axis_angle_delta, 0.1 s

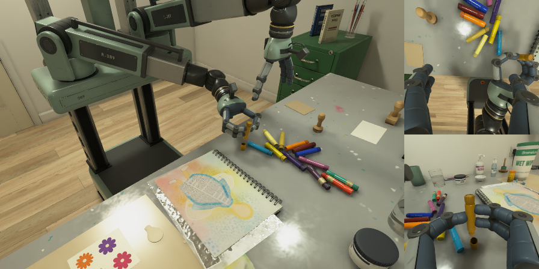R 666 78 827, 92 -33 -22, -34 -94 0, 8, tips 0 -14 128, 12 11 130, -12 11 130. L 637 208 911, 0 0 -100, 0 -100 0, 126, tips 0 75 145, 12 -74 147, -12 -74 147. Camera 1019 -376 1253, -62 50 -61, 65 76 -3

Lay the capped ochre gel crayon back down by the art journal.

right position: -0.1 -0.1 -0.5; gripper: 0.0; thumb: 0.0 2.1 -1.6; index: 0.0 -2.0 -1.4; middle: 0.0 -2.0 -1.3
left position: 0.0 0.0 0.0
